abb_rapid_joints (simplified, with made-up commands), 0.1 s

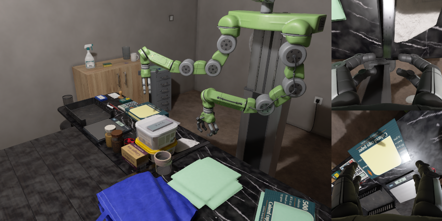R joints 57 24 50 37 123 144 7, 374 -651 241, 0 0 -100, 52 86 0, 126, tips 18 -74 147, 18 74 147, -18 74 147, -18 -74 147. L joints -56 -13 46 68 135 127 -84, 303 -126 74, 0 0 -100, -8 -100 0, 44, tips 18 30 131, 18 -30 131, -18 -30 131, -18 30 131. Torso joints 719. Camera 1355 753 867, -58 -70 -43, -77 64 -1
T_ROB_R: MoveAbsJ [57.0,24.1,49.5,37.3,122.8,144.0,7.0], v10, fine, tool0;
T_ROB_R: g_MoveTo 126.1;
T_ROB_R: Set_thumb [18.4,-73.9,146.7];
T_ROB_R: Set_index [18.4,73.7,146.7];
T_ROB_R: Set_middle [-18.4,73.7,146.7];
T_ROB_R: Set_ring [-18.4,-73.7,146.7];
T_ROB_L: MoveAbsJ [-55.5,-13.0,46.4,67.9,135.1,126.6,-84.0], v10, fine, tool0;
T_ROB_L: g_MoveTo 43.9;
T_ROB_L: Set_thumb [18.4,29.9,131.0];
T_ROB_L: Set_index [18.4,-30.0,130.8];
T_ROB_L: Set_middle [-18.4,-30.0,130.8];
T_ROB_L: Set_ring [-18.4,30.0,130.8];
Set_torso [719.5];

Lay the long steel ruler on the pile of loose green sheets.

T_ROB_R: MoveAbsJ [56.9,24.0,50.4,36.9,121.9,145.1,6.2], v200, fine, tool0;
T_ROB_R: Set_ring [-18.4,-73.6,146.7];
T_ROB_L: MoveAbsJ [-55.5,-13.2,47.1,68.0,134.5,127.6,-84.7], v200, fine, tool0;
T_ROB_L: g_MoveTo 44.3;
T_ROB_L: Set_thumb [18.4,30.0,130.9];
T_ROB_L: Set_index [18.4,-30.0,130.5];
T_ROB_L: Set_middle [-18.4,-30.0,130.5];
T_ROB_L: Set_ring [-18.4,30.0,130.5];
Set_torso [694.2];
